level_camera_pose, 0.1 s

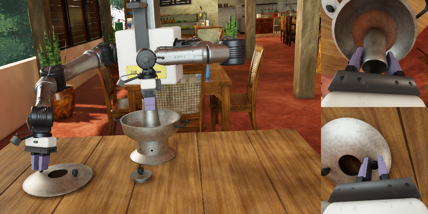R -452 478 1032, -10 95 -29, -94 0 34, 19. L -63 321 1175, 0 100 0, -10 0 99, 56. Base. Camera 526, -2 27 96, 100 7 0
R387620508490595471406500534019 L484580544500600500490500599056 B500500500

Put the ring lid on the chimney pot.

R387620508489595471406500534000 L484581544500600500490500599072
